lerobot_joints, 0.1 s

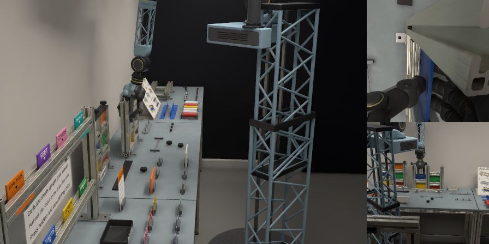R joints -28 70 4 104 -1 -8 -15, 598 357 979, 18 18 -97, 69 68 26, 2, tips 0 -14 176, 30 12 178, 0 11 178, -30 10 178. Torso joints 926. Base. Camera -1246 1717 1621, 70 -66 -28, -69 -73 1
{"j1.pos": -28.5, "j2.pos": 69.6, "j3.pos": 4.2, "j4.pos": 104.3, "j5.pos": -0.7, "j6.pos": -8.2, "j7.pos": -14.5, "grip.pos": 1, "thumb_x.pos": 0.0, "thumb_y.pos": -13.6, "thumb_z.pos": 175.6, "index_x.pos": 30.3, "index_y.pos": 12.2, "index_z.pos": 177.7, "middle_x.pos": 0.0, "middle_y.pos": 11.3, "middle_z.pos": 177.8, "ring_x.pos": -30.3, "ring_y.pos": 10.4, "ring_z.pos": 178.2, "t1.pos": 925.6, "forward.pos": 0.0, "left.pos": 0.0, "turn_left.pos": 0.0}

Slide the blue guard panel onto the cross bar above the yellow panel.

{"j1.pos": -28.5, "j2.pos": 69.9, "j3.pos": 4.2, "j4.pos": 104.1, "j5.pos": -0.7, "j6.pos": -8.4, "j7.pos": -14.5, "grip.pos": 1, "thumb_x.pos": 0.0, "thumb_y.pos": -14.6, "thumb_z.pos": 175.6, "index_x.pos": 30.3, "index_y.pos": 13.2, "index_z.pos": 177.7, "middle_x.pos": 0.0, "middle_y.pos": 12.3, "middle_z.pos": 177.8, "ring_x.pos": -30.3, "ring_y.pos": 11.4, "ring_z.pos": 178.2, "t1.pos": 925.7, "forward.pos": 0.0, "left.pos": 0.0, "turn_left.pos": 0.0}
